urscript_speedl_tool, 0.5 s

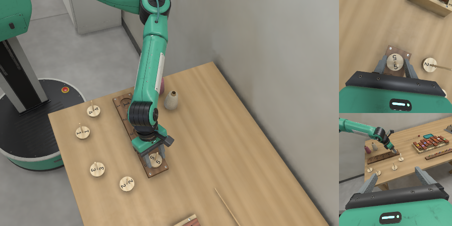R -338 605 183, 84 51 21, 26 -3 -96, 110. L 70 848 299, 27 90 -35, -78 0 -62, 49. Camera 892, 12 86 50, 99 -14 0

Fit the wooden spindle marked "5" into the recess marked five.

speedl(in_tool([0.000, 0.000, 0.000, 0.00, 0.00, 0.00]), a=5) # right
rq_move(0) # right
speedl(in_tool([-0.006, -0.001, 0.014, 0.00, 0.00, 0.00]), a=5) # left
rq_move(172) # left
